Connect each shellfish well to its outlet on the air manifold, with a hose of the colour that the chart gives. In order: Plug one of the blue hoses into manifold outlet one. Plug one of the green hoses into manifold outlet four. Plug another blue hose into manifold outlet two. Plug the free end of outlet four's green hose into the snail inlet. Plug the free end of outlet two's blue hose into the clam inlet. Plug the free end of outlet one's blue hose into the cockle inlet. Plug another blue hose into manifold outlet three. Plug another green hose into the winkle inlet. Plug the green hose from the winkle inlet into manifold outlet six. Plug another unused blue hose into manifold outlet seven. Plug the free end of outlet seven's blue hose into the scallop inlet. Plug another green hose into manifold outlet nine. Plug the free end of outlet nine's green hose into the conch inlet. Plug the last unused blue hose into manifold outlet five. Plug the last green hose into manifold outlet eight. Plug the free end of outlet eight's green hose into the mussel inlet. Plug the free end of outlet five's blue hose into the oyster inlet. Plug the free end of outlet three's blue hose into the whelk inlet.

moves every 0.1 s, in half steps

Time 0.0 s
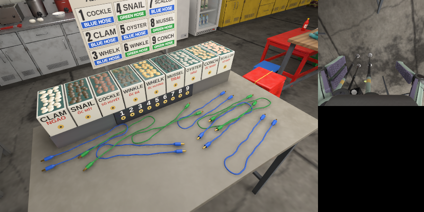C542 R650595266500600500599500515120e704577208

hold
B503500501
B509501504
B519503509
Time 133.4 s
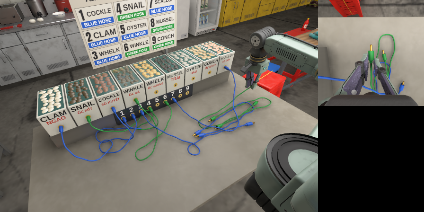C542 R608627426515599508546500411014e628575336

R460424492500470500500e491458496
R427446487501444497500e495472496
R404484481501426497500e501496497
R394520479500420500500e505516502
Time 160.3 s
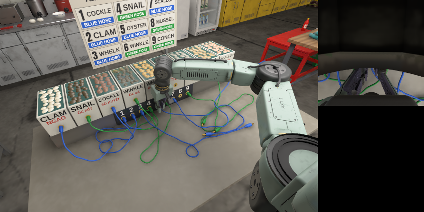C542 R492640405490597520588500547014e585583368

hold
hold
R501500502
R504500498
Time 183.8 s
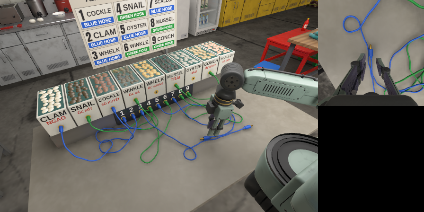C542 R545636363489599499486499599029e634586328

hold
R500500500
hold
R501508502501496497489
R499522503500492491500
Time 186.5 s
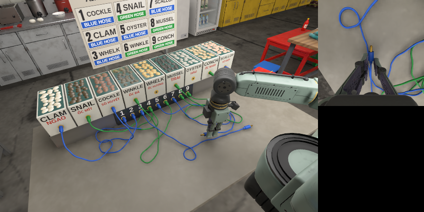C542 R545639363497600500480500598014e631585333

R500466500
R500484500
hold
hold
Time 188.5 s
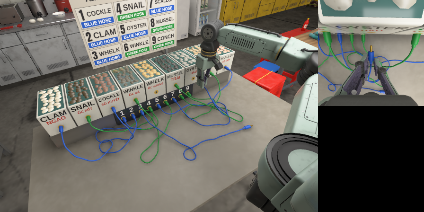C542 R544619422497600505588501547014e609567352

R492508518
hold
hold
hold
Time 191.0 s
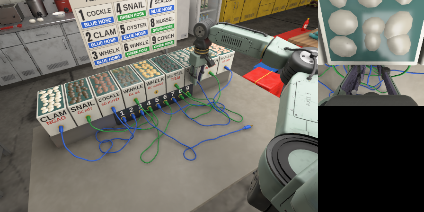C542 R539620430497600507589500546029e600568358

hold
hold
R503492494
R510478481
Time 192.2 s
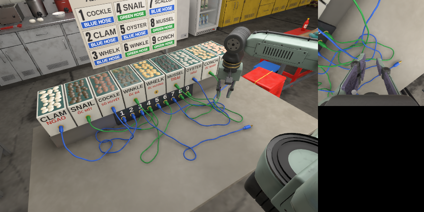C542 R566620396504599509591501458029e627563331

R579540406498596501500e555518412
R575540410500592500500e548524416
R570544418499586498500e539512416
R559544432499572498500e524502430
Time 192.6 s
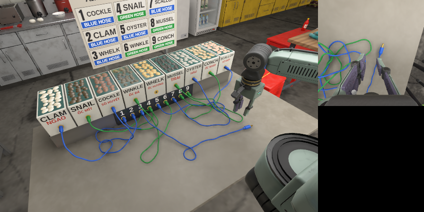C542 R581629379509599506548501412029e638565312

R543546450497554499500e519506447
R522542473498528501500e509510475
R508530489498510501500e504510495
R503514496
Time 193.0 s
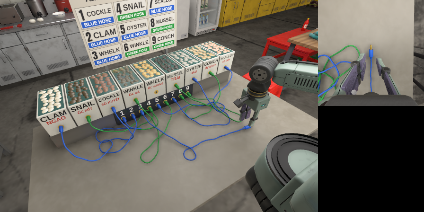C542 R586636373509599503531500405029e640567305

hold
R500500500
hold
R498510501
R498524501501498497500
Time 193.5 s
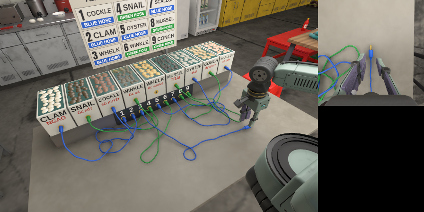C542 R586637373509599503531500405029e640568305

R498536501
R498538501
R498536501
R500532500500498500500
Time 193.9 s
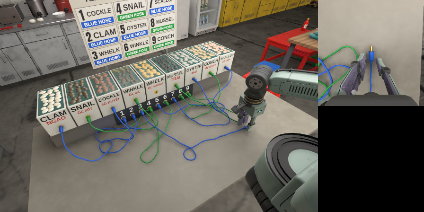C542 R585645374511599504532500405029e641571307

R500522500
hold
hold
R500504500498500501471
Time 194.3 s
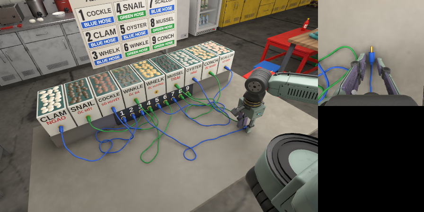C542 R585647374511599504532500405029e641573307

hold
hold
R501504497499500498500
hold
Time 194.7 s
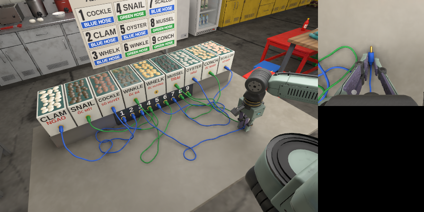C542 R585647374510599504532501405015e641573307

hold
R501504497
hold
R501502497
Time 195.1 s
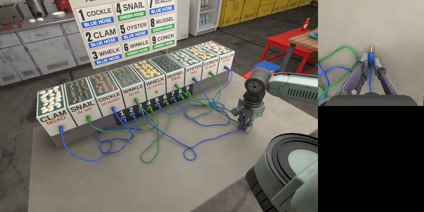C542 R585647374510599504532501405014e641573307

R501490497
R501474497e496480497
R500456500e494472494
R500448500e495472491
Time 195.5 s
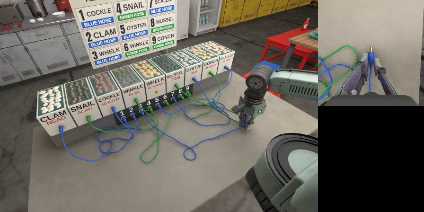C542 R585643374511599504532500405014e641570306

R500454500
R500468500
R500484500
hold
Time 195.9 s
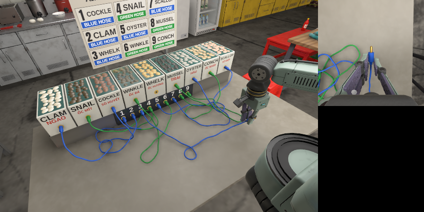C542 R585635374511599503532500405014e640567305

hold
hold
R496482500500498500500
R486462503500492500500
R455454508500474500500
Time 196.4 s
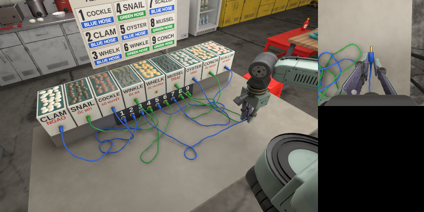C542 R584631374510599504534500406014e639565306

R423462514500454500500e477482555
R397472519501438497500e468484576
R386480520502430499500e461492589
R380484521500428500500e455502594
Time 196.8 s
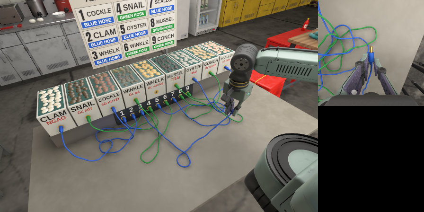C542 R564625377509599508569499428014e633562320

R380484521501428502500e450502593
R378484522503428501500
R378484522503426501500
R380484521503426501500
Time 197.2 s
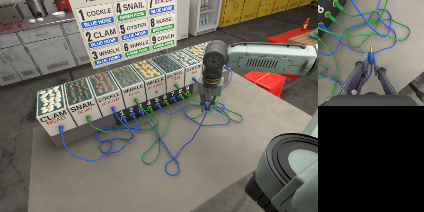C542 R539621381504599512596499473014e620563340

R382484520501428502500e425506576
R383484519501432502500e423504568
R390486520503436501500e424508561
R404492524503446501500e431512553
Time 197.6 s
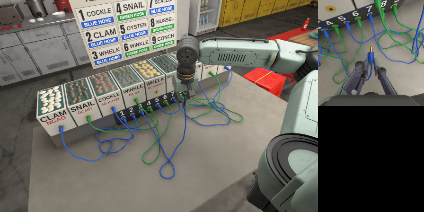C542 R514618385497599513597500523014e603564355

R421498531501458502500e438512542
R434504542501468502500e444514535
R443510551501478502500e448516530
R459512547501488502500
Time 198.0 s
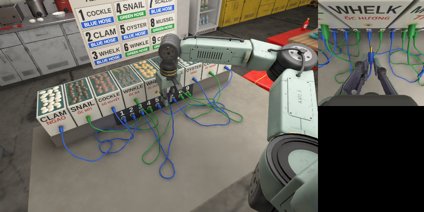C542 R499619393494599512588500547014e590567363

R477510537
R491506521
R498504508503502501500
hold
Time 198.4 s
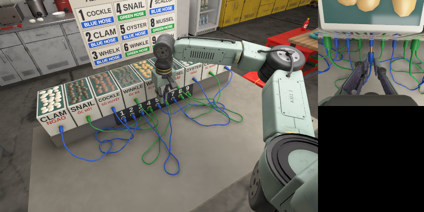C542 R496620398493599513588500548014e586569365

hold
hold
R495498512
R487498523500498500500
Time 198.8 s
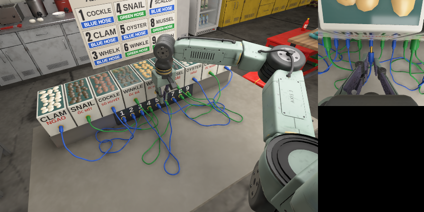C542 R496620399493599513588500548014e586569365

R486498525
R489500522500498500500
R490500519
R490500519
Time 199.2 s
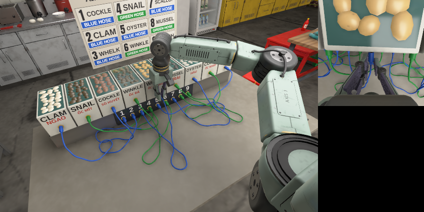C542 R493620404493599512587500549014e582570367

R489498522e486494503
R491498521
hold
hold
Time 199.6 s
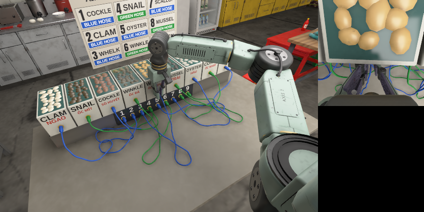C542 R492620406493599511587500549014e580570367

hold
hold
R499498503
R502498499
R503498496
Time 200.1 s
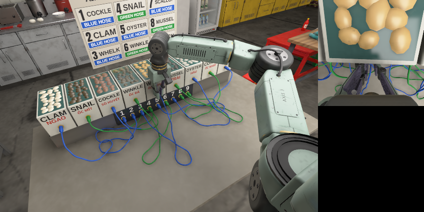C542 R492620406493599512587500549014e580570367

hold
hold
R503498496500500500515
hold
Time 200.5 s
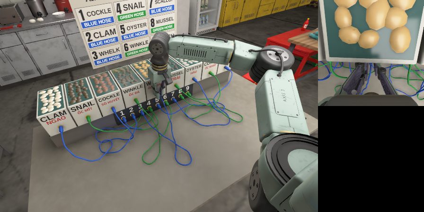C542 R492620406492599513587500549015e581570367

R502498499
hold
hold
hold
R501498497
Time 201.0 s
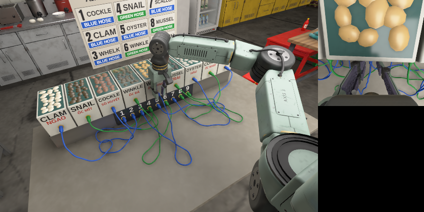C542 R492620406492599513587500549029e581570367

R506484490
R511464478
R520442460499500498500
R529430444496502497500e526458477
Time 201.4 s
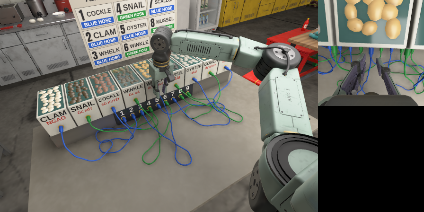C542 R494613401493599513587500549029e584566365

R539428425491502496500e532454471
R546432412487502493500e534458471
R545444410486502491500e532468471
R543456418485504492500e528474476
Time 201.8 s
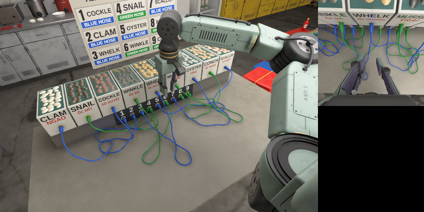C542 R503599384497600507588500548029e591558359

R532470437487504493500
R521482459491502496500
R510490476
hold
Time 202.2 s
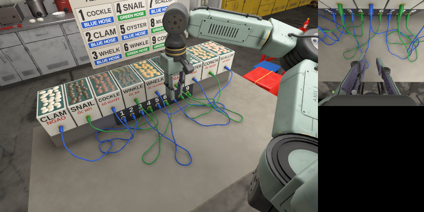C542 R508595375500600501589500546029e594555356

hold
hold
R500500500499500498540
R500500500500500500540
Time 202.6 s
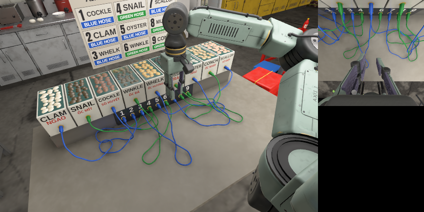C542 R508594374500600500589500546029e594555356

R500500500500500500540
R500502500500500500540
R500500500500500500540
R500500500500500500540
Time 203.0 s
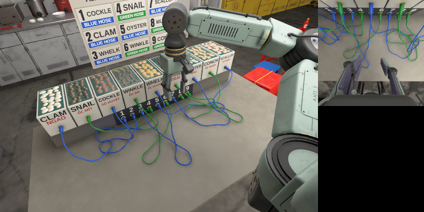C542 R508595374500600500589500546057e594555356

R500500500500500500540
R500500500500500500540
R500500500500500500540
R500500500500500500537
